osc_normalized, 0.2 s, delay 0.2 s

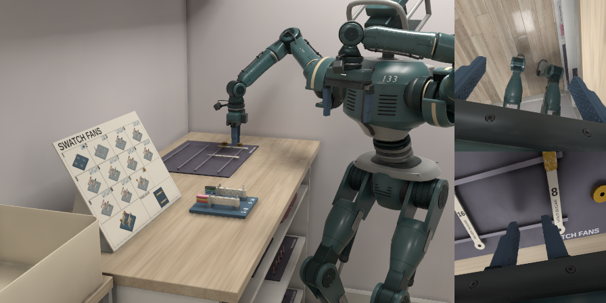R 142 -571 853, 0 0 -100, -89 -45 0, 30. L 459 122 1107, 0 0 -100, 0 -100 0, 110. Base. Camera 1706 894 1399, -69 -67 -26, -70 72 0

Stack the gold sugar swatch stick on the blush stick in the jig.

[-0.031, -0.029, 0.000, 0.000, 0.000, 0.000, 0.46, 0.000, 0.000, 0.000, 0.000, 0.000, 0.000, -1.00, 0.000, 0.000, 0.000]
